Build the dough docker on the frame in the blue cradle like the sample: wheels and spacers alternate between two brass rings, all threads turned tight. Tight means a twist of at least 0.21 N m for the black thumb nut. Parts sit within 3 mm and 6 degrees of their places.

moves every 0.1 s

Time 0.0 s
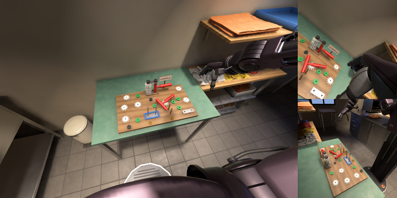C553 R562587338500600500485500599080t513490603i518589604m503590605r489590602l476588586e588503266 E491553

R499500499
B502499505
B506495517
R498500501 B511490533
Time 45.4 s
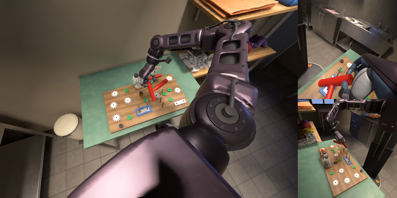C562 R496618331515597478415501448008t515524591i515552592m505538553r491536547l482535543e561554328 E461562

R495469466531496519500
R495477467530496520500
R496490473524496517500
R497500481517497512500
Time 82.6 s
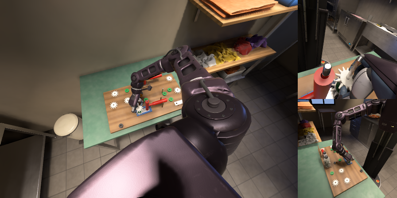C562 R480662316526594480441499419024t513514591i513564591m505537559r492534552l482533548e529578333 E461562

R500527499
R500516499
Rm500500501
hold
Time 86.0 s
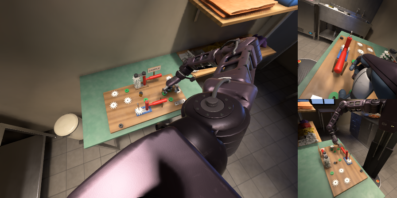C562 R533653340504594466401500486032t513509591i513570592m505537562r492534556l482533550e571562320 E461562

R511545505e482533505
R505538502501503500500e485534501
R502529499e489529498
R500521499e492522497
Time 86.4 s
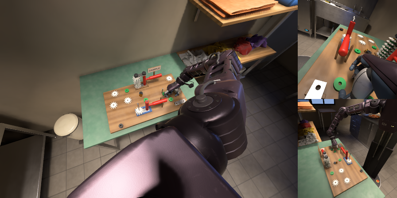C562 R536667341503594466400499490032t513509591i513570592m505537562r492534556l482533550e565574321 E461562

R500511499
R499504499
hold
hold
R499504497t501505499i501495499
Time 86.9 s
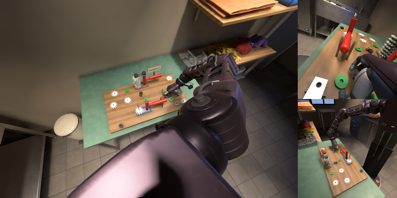C562 R536669341503594466400500490032t513509591i513570592m505537562r492534556l482533550e564577321 E461562

R500510496
R500512495t500502500i500499500
R500511495500500499500t500503499i500497499r500500499l500500499
R499507496t500501500i500499500r500499500l500499500e499509496
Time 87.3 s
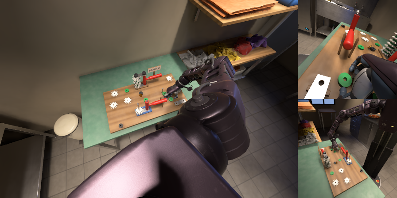C562 R536673339503594466400500490026t513513591i513566591m505537562r492534555l482533550e563580320 E461562

R499505497t500502499i500497499
R500502498500500500500t500499500i500500501
hold
R499500499l500501500
Ri500501500
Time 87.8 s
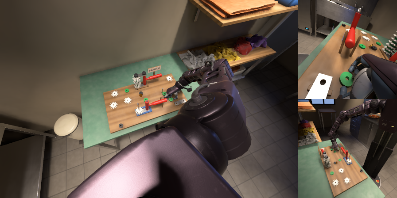C562 R536675339503594466400500490023t513514590i513564591m505537562r492533556l482532550e563582320 E461562

Ri500502500
Rt501511500i501489500
hold
Rt501510500
Rt499499500i500499500
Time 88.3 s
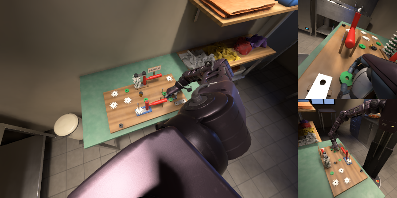C562 R536675339503594466400500490015t514520591i514558592m505537562r492533556l482533550e563582320 E461562

Rt499499499i500497498m500500499r500501498l500500499
Rt500500499i501496498m500500497r500500497l501500498
Rt500502499i501494498
R500499499t500504499m500500497r500500498l501500498
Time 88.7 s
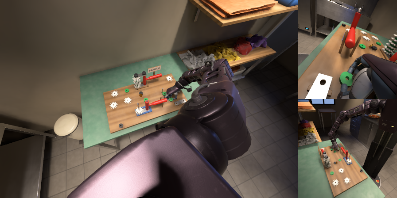C562 R536675339504594466400500490015t514519590i514557591m505537560r492533553l483533548e563582320 E461562

R500496499m500500497r500500498l500500498
R499490499r500500498l500500498e509495497
R498481499t500501499i501495499m500500497r500500498l500500498e514489497
R497472498500499500500i501496499r500501499e519482495
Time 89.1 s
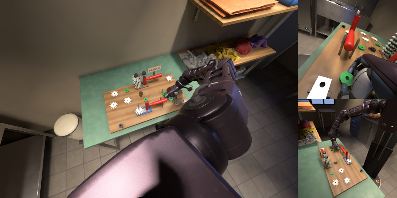C562 R536671339504594466400500490015t514519591i514558592m505537557r492533551l482533546e566579319 E461562

R493464497500497500500m500500499l500501499
R488458495500495500500m500500501r499501500
R480452492500492500500
R471449487499488500500i500495498
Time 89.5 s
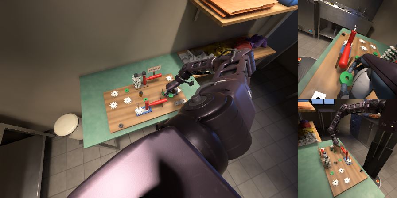C562 R531656337506594467401501484015t514519590i515558592m505537556r492534550l482534545e573568318 E461562

R463452484499485500500t499502499
R456456481499482500500m500500499r500501499
R452464479499480500500t500503499i501494498l500500499
R448472478499478501500t500503499m500501498r500501498
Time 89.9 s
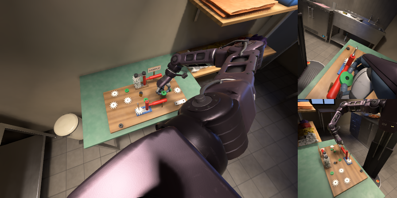C562 R516638330514594469408501462015t514519591i514557592m505537556r491535550l482534545e572563319 E461562

R446479477500478501500t500502499e470514519
R445486477500477500500t499501500i500496499e460517522
R447492477499478500500i501496499m500499501r500500501l500500501
R450499478499479500500t499501499m500499502
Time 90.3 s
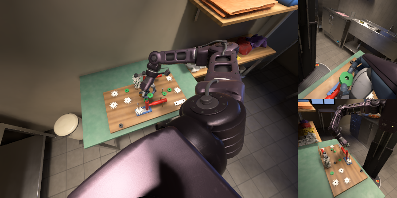C562 R495632322523594474424500435016t514519591i514558592m505537555r491535549l482534544e558570327 E461562

R458506481500483501500r500499502e455514515
R466511484500486501500e459508512
R476514488500490500500e468504508
R485515492500494500500e477503505
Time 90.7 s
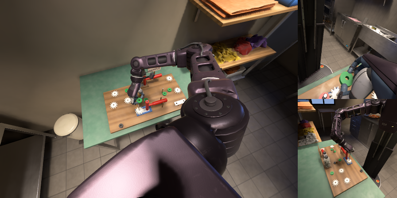C562 R482636316527594478439500421015t514519591i515558592m505537556r492535550l482534545e543574332 E461562

R493512496500497500500t500502499i500495498l501500500e489503502
Rt500501499i500496498
hold
Rm500500501
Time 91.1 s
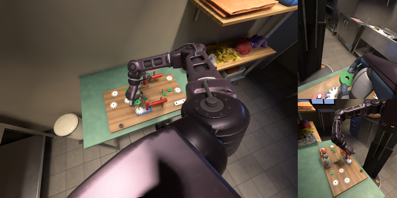C562 R480639315528594479441500419015t514519590i514557592m505537556r492534550l482534545e539575332 E461562

Rl500500501
R500500499
R500502499
R500503499
R500504499
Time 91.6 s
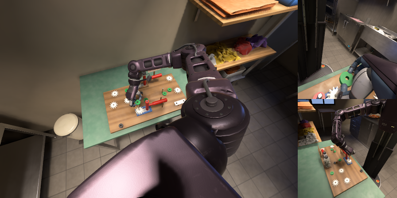C562 R480640315528594479441500420015t514519590i514557592m505537557r492535551l482534546e539575332 E461562

R500505499
R500505499
R499505499
R499503499
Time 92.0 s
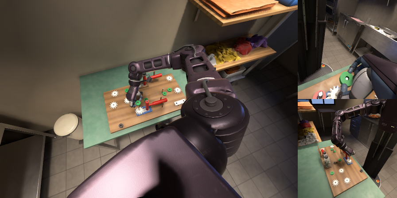C562 R480642315528594479441500420015t514519590i514557591m505537557r492535551l482534546e539576332 E461562

hold
hold
R500510498
R500520498501500500500
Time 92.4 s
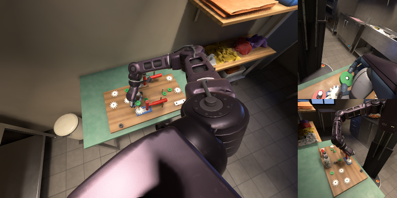C562 R480643315528594479441500420015t514519590i514557591m505537557r492535551l482534546e538577332 E461562

R500530499
R499532499
R499534499
R500534499
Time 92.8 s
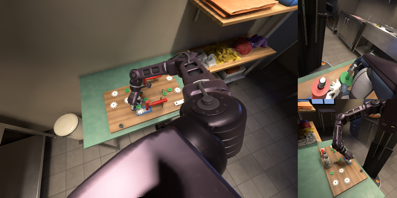C562 R480656315528594479441500420015t514519590i514557591m505537557r492535551l482534546e535583330 E461562

R500530499
R500524499t500502500i501495499
R500514499t500501500i501496499m500500499l500500499
hold
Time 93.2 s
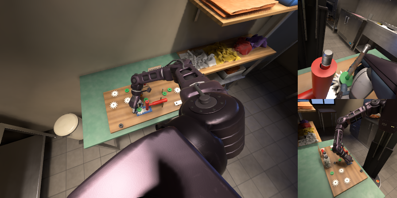C562 R480665315528594479441500420015t514519591i514557592m505537557r492534551l482534546e532589327 E461562

hold
Rm500500501l501500500
hold
Ri500498499m500500501
Rt501500500i500499500m500500499l499500500
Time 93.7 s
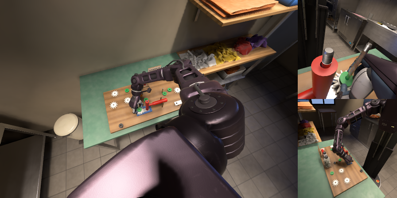C562 R480666315528594480441500420016t514519591i515557592m505537557r492534551l482534545e532589327 E461562

Rt500498500i500502500
Rt499495500i500504500
Rt497490500i499512499m500500501r500500501l501500501
Rt498491501i498511500m500500504r500499502l501499502
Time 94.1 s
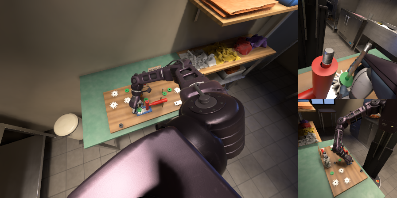C562 R480666315528594480441500420021t514515591i514561592m505537556r492534551l481534546e532589327 E461562

Rt500495500m500500505r500499503l501499502
Rl501499502
R499499499m500500502r500500502l500499502
R499498499
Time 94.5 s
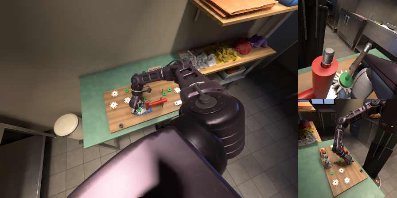C562 R480666315528594480441500420032t513508591i513570592m505537561r492533554l482533548e532589327 E461562

R499495499m500500501r500500502l500500501
R500490499t499500500l500500501
R494488501501502501500e501491504
R482489504502506503500
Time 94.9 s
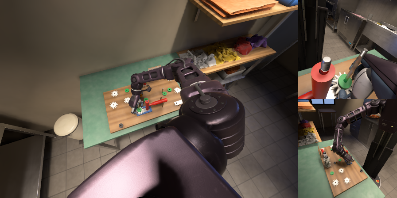C562 R480663315527594480440500420032t513508591i513570592m505537562r492533556l482532550e532587328 E461562

R466493509505512505500
R452498512507517507500
R443503515509520509500
R439507515511521510500
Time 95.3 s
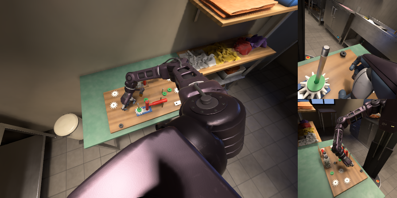C562 R463662320515597483425500434032t512508591i513571592m505537562r492533556l482532550e527588328 E461562

R440509515512521509500e472507496
R441511514512521508500e468506495
R449512513510518506500
R461513509508514505500
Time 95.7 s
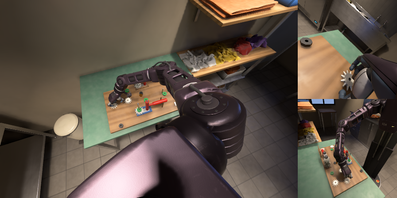C562 R440666327503600495410500456032t512508591i513571592m505537562r492533556l482532550e515591326 E461562

R477510505506509503500
R490506501
hold
hold
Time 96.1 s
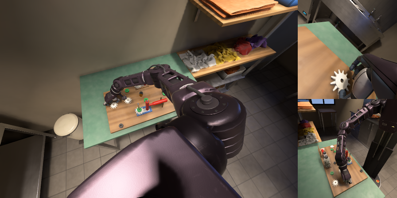C562 R434669329500600500407500463032t512508591i512571592m505537562r492533556l482532550e510592324 E461562

hold
hold
R500505499
R500511499500501500500
R499513499
